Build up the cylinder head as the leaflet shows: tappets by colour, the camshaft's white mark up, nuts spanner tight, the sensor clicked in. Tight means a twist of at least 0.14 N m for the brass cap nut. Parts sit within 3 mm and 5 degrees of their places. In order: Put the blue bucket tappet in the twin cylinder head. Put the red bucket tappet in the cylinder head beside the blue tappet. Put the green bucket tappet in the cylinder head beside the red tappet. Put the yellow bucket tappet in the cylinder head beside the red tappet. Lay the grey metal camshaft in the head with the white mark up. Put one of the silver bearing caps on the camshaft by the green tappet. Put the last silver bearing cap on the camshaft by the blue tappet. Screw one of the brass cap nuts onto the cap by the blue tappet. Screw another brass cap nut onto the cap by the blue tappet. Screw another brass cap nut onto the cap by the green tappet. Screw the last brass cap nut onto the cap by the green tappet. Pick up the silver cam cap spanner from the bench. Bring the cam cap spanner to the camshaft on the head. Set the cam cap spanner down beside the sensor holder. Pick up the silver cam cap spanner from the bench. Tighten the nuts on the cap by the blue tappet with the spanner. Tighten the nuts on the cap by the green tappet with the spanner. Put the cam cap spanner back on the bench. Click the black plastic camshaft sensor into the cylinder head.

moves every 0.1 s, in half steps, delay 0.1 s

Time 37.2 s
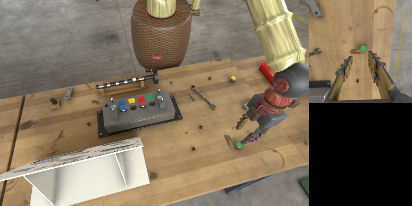C554 R582651323499600501525501403044e544532411

R509538495
R500520500
R497506501
hold
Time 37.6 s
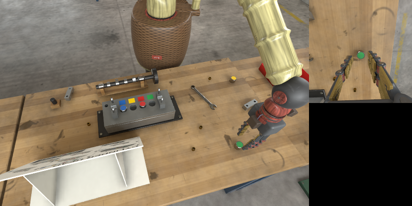C554 R585659321500600500525500403044e547540408

hold
hold
hold
R497508503
R495520502
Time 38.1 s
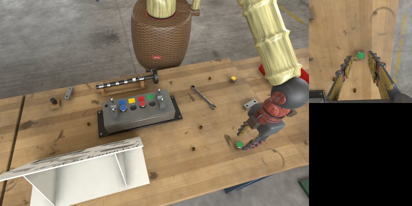C554 R585659321500600500525500403044e547541408

R494536504
R495540502
R497532503
R499516502
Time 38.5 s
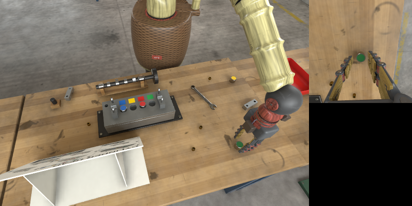C554 R584667321500600500525500403044e548545407

R499502502
hold
R498496504500500500471
R498496504
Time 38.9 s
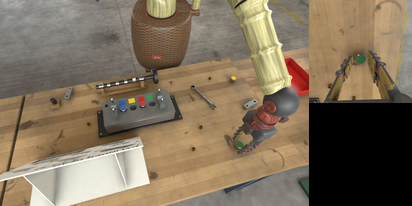C554 R584668321500600500525500403044e548546406

hold
hold
hold
hold
hold
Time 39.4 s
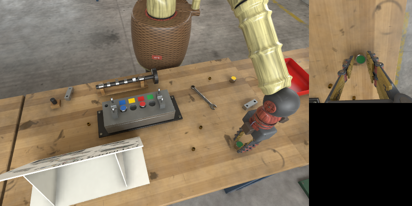C554 R584669321500600500525500403032e548547406

hold
hold
hold
hold
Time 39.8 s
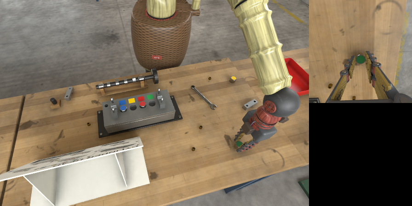C554 R584669321500600500525500403028e548547406

hold
R497480503
R494462504
R483426510
R466402518
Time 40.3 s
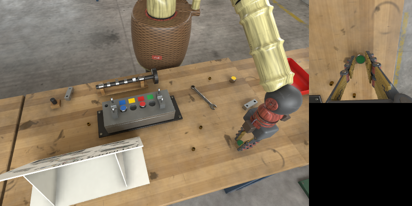C554 R584664322500600500525500403028e547544407

R440388529
R415396543
R397412550
R388426555
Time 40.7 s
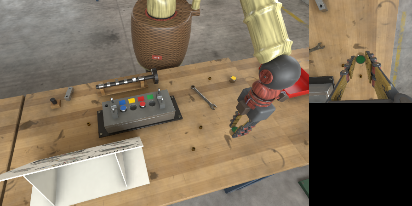C554 R571644328501600499525499403028e540525414

R383440557
R382448559
R379454560
R375460560
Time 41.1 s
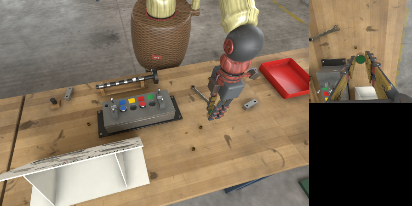C554 R548633339501600499525499403028e527508425

R372466562
R372474563
R372482563
R372494563
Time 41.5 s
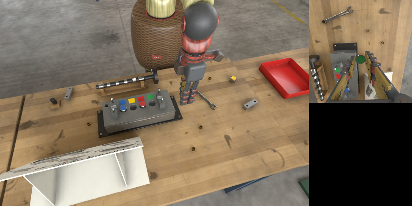C554 R523627351501600499525499403028e515497436

R375510560
R387530557
R420556540
R457574521
